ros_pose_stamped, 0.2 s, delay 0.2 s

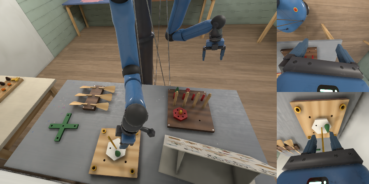R 477 -478 148, -16 -31 -94, 89 -45 0, 45. L 310 287 173, 19 6 -98, 73 66 18, 94. Base. Camera 717 -487 721, -59 28 -76, 51 86 -8
right_pose: {position: {x: 0.4773, y: -0.4784, z: 0.1483}, orientation: {x: 0.839, y: 0.514, z: -0.151, w: 0.095}}
right_gripper: {position: 0.0446}
left_pose: {position: {x: 0.3100, y: 0.2872, z: 0.1730}, orientation: {x: 0.409, y: 0.907, z: 0.066, w: 0.073}}
left_gripper: {position: 0.0940}
base: {forward: 0.0000, left: 0.0000, turn_left: 0.000}

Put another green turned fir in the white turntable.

right_pose: {position: {x: 0.4793, y: -0.4315, z: 0.1585}, orientation: {x: 0.752, y: 0.633, z: -0.139, w: 0.118}}
left_pose: {position: {x: 0.3100, y: 0.2873, z: 0.1730}, orientation: {x: 0.409, y: 0.907, z: 0.065, w: 0.073}}
base: {forward: -0.0001, left: -0.0001, turn_left: 0.000}
